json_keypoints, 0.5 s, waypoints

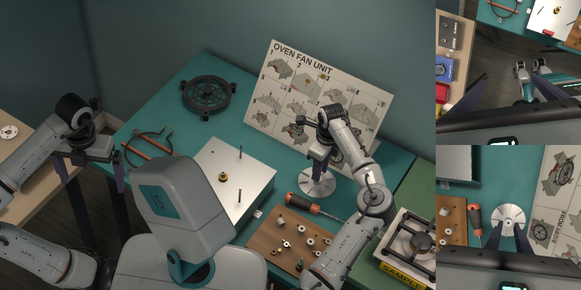R 581 -281 903, 0 0 -100, 89 -45 0, 31. L 249 277 1184, 0 0 -100, 0 -100 0, 128. Base. Camera -548 -152 2419, 61 10 -79, 17 -99 1
{"right": {"points": [581.9, -280.7, 1022.6, 558.4, -269.7, 902.7, 604.3, -292.8, 902.6]}, "left": {"points": [249.0, 277.4, 1304.1, 249.1, 203.3, 1184.2, 249.0, 351.3, 1184.0]}, "base": [0.0, 0.0, 0.000]}

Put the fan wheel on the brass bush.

{"right": {"points": [582.4, -279.3, 997.7, 559.2, -268.4, 877.7, 605.1, -291.6, 877.8]}, "left": {"points": [248.9, 277.6, 1304.1, 249.0, 203.5, 1184.2, 248.9, 351.5, 1184.1]}}
